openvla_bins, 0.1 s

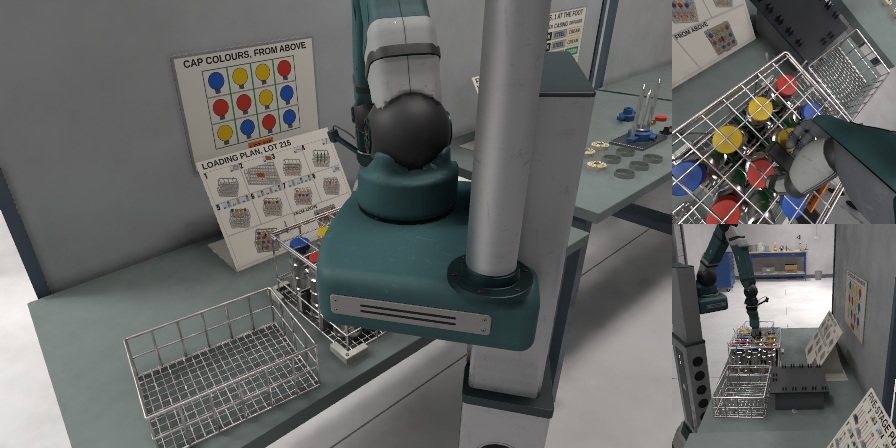R 47 -5 1066, -42 91 4, 65 26 71, 33, tips 15 26 125, 23 74 99, 5 75 104. Base. Camera 1443, -6 -88 -46

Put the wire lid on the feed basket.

128 123 126 128 128 128 83 128 128 128 128 128 128 128 128 128 128 128 128
